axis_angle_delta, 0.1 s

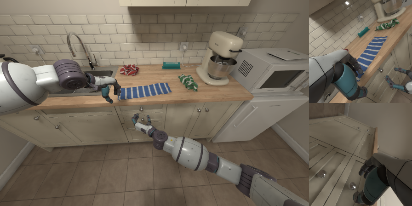R 685 42 812, 98 -5 -19, 6 100 5, 58, tips 21 19 153, 30 97 154, 5 97 154. L 671 192 1044, 8 -4 -100, -90 42 -9, 44, tips 22 -26 153, 30 -90 155, 6 -90 154. Base. Head -5 45. Camera 195 -7 1449, 70 -6 -71, -9 -100 0

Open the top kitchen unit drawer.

right position: 0.7 1.1 -0.8; rotation: -0.54 -0.57 0.62 4.1; gripper: 5.8; thumb: 0.0 0.0 0.0; index: 0.0 0.1 0.0
left position: 0.0 0.0 0.0; gripper: 4.4; thumb: 0.0 0.0 0.0; index: 0.0 -0.1 0.0; middle: 0.0 0.0 0.0
base: 0.0 0.0 0.0
